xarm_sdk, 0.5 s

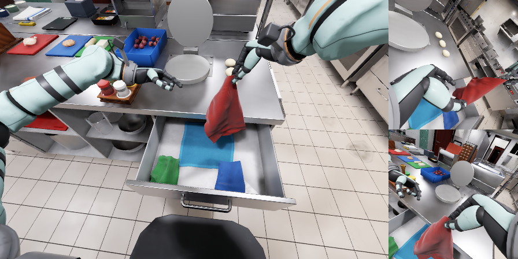R 476 -55 1102, -3 43 -90, 99 15 3, 0, tips 12 32 106, 14 43 105, 5 38 53. L 504 106 1040, -47 -86 -17, -82 36 45, 25, tips 13 -13 104, 12 -65 106, 6 -37 63. Base. Head 6 46. Camera 154 9 1327, 57 7 -82, 10 -100 -2
right.set_servo_cartesian([475.6, -55.3, 1101.7, 177.9, -25.3, 99.5])
right.set_gripper_position(0)
right.move_thumb(12.4, 31.7, 105.7)
right.move_index(14.0, 43.1, 105.5)
right.move_middle(5.4, 37.7, 52.9)
left.set_servo_cartesian([503.8, 106.0, 1040.4, 110.3, -61.2, -46.7])
left.set_gripper_position(264)
left.move_thumb(12.6, -13.2, 104.5)
left.move_index(12.5, -65.1, 105.7)
left.move_middle(5.6, -36.6, 62.7)
base.move(0.0, 0.0, 0.0)
head.move(5.6, 45.8)

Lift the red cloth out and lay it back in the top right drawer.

right.set_servo_cartesian([477.8, -52.2, 1101.8, 175.2, -12.6, 104.6])
right.move_thumb(13.6, 46.5, 100.9)
right.move_index(16.0, 31.0, 101.0)
right.move_middle(5.4, 37.7, 52.8)
left.set_servo_cartesian([503.8, 105.9, 1040.5, 110.4, -61.2, -46.7])
left.set_gripper_position(266)
left.move_thumb(12.7, -13.0, 104.5)
left.move_index(12.5, -65.2, 105.7)
left.move_middle(5.6, -36.6, 62.8)
base.move(0.2, 0.0, 0.0)
head.move(5.7, 45.8)
